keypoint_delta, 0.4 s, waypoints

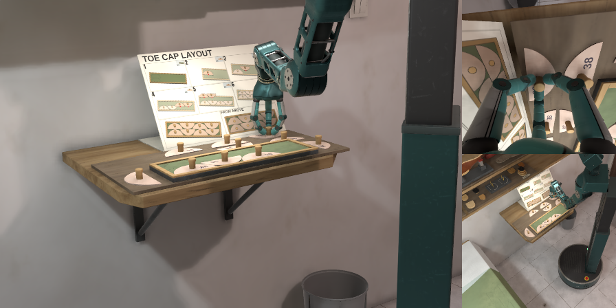R 98 429 1883, 0 100 0, -7 0 -100, 16, tips 0 -15 152, 15 8 152, -15 8 152. Base. Camera 459, -1 26 97, 100 3 0

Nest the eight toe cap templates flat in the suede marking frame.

R500493499499499485501499517t500511495i485491492m515491492 B500500500
